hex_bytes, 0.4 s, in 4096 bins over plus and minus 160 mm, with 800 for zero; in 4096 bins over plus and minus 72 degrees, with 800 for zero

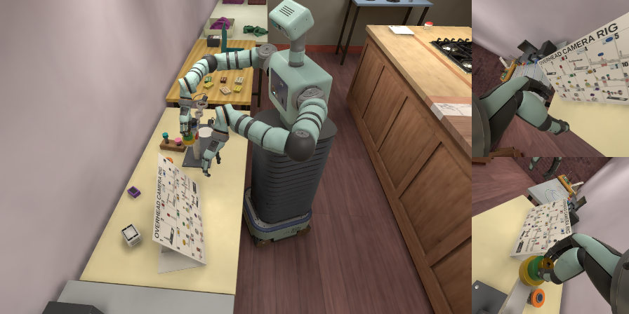R -227 724 905, 0 100 1, -23 1 -97, 21, tips 13 22 104, 18 55 105, 4 57 105. L -94 693 649, 7 100 -3, 56 -1 83, 59, tips 13 -3 105, 18 -75 105, 3 -75 106. Base. Camera 1762, -1 70 71, 100 1 0

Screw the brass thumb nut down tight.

80181280A8097FED0AEC57F77B081B8048348147FF82780A7FE7FD80280080080042F800800800800800800800800800800800800
